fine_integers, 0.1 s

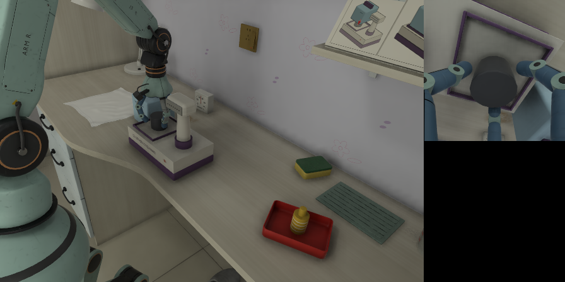R 390 -62 104, 0 0 -100, 51 86 0, 63, tips 0 -40 146, 34 20 146, -34 20 146. Base. Camera -313 -579 587, 76 35 -55, 44 -90 4
38970,-6197,10437,8325,30289,62,6321,0,-3967,14643,3438,1951,14644,-3421,1996,14645,0,0,0

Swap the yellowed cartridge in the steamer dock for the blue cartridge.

38997,-6196,10439,3076,31268,62,6391,0,-4051,14640,3420,2003,14652,-3454,2012,14651,-6,17,-1
